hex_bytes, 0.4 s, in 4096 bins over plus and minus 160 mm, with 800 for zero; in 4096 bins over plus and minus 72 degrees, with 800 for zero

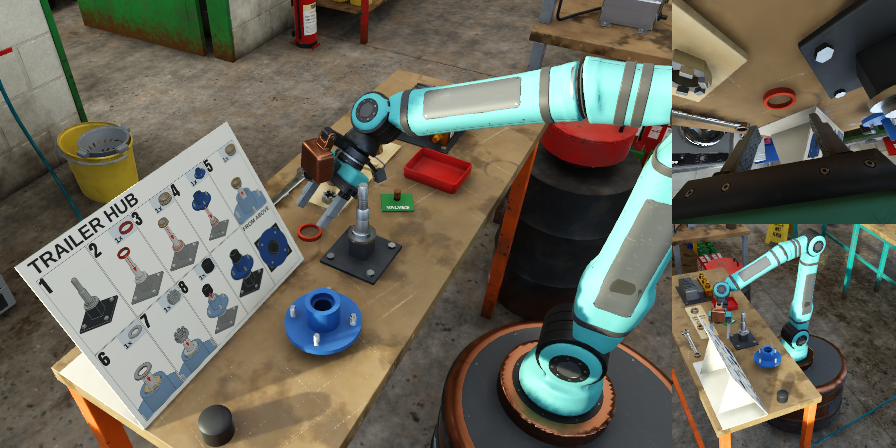R -52 729 882, -58 72 -39, 56 0 -83, 68. Base. Camera 1644, 0 65 76, 100 1 0

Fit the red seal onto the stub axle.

8D47F8965800800800609800800800
